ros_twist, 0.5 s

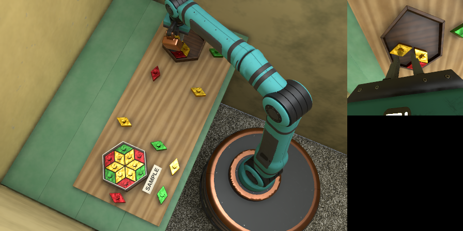R 655 -273 80, 0 0 -100, -100 -9 0, 30. Camera 300 489 1403, 14 -31 -94, -89 -46 2

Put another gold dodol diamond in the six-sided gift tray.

twist: {linear: {x: -0.174, y: 0.152, z: 0.008}, angular: {x: 0.00, y: 0.00, z: -0.09}}
gripper: {position: 0.030}
